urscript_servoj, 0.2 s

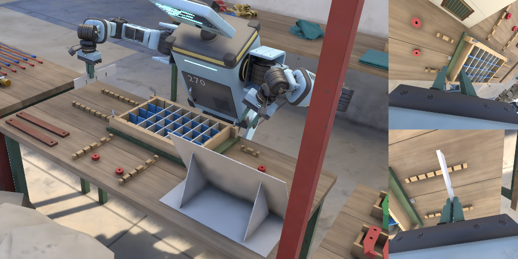R joints 136 95 -94 119 -85 103 25, 353 -489 138, 0 0 -100, -1 -100 0, 4. L joints 122 86 -72 120 122 -93 -129, 369 347 208, 0 -43 -90, 19 -88 43, 30. Torso joints 387. Base. Camera 1591 933 960, -72 -48 -51, -58 81 5
servoj([2.3718, 1.6579, -1.6395, 2.0778, -1.4818, 1.7907, 0.4371]) # right
rq_move(246) # right
servoj([2.1356, 1.5049, -1.2558, 2.0931, 2.1338, -1.6209, -2.2540]) # left
rq_move(185) # left
set_torso([0.387])
set_base([0.000, 0.000, 0.0000])

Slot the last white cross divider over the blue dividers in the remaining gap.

servoj([2.3563, 1.5878, -1.6052, 2.1748, -1.4275, 1.7862, 0.6080]) # right
rq_move(255) # right
set_base([0.000, 0.000, -0.0003])
